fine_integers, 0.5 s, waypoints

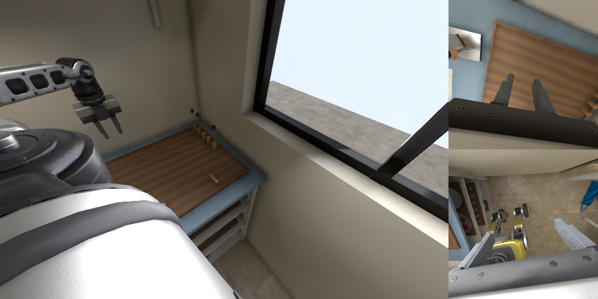R 249 -206 406, 0 0 -100, 0 -100 0, 110. L 164 662 192, 0 2 -100, 100 -7 0, 34. Base. Head 43 44. Camera 101 57 544, 53 49 -69, 68 -73 0
24895,-20563,40629,-31413,10,-2,11000,16363,66179,19183,-22840,-21366,-250,3448,0,0,0,7507,7602

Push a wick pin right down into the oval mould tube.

24839,-20601,40638,-31416,7,-2,11000,16281,66154,19231,-22830,-21370,-281,3448,10277,-1086,-1965,7502,7600
